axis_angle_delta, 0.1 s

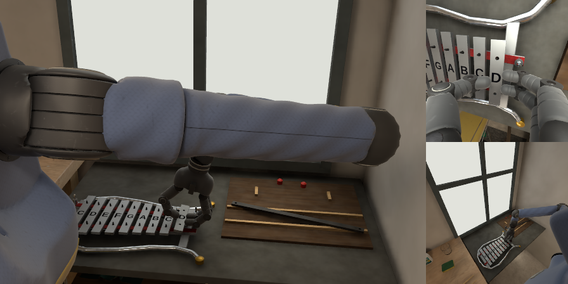R 579 -304 46, 0 26 -97, 3 -96 -26, 18, tips 0 -22 158, 15 18 160, -15 18 160. Base. Camera -580 -538 827, 90 11 -41, 13 -99 2

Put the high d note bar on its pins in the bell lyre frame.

position: 0.0 0.1 -0.4; rotation: 0.26 -0.87 -0.42 0.1; gripper: 0.3; thumb: 0.0 1.5 -1.0; index: 0.0 -0.9 -0.4; middle: 0.0 -1.1 -0.5
